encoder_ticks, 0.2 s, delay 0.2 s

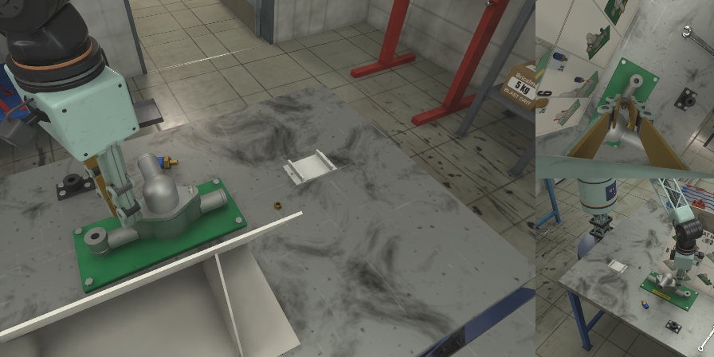R joints 30 69 46 0 65 -51, 955 -532 96, 0 0 -100, 35 -94 0, 20. Torso joints 228. Camera 923 -121 538, -33 -60 -73, -88 47 2
2388,2828,2576,2048,2787,1473,20,228

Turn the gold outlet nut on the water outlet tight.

2387,2817,2600,2049,2773,1042,0,228
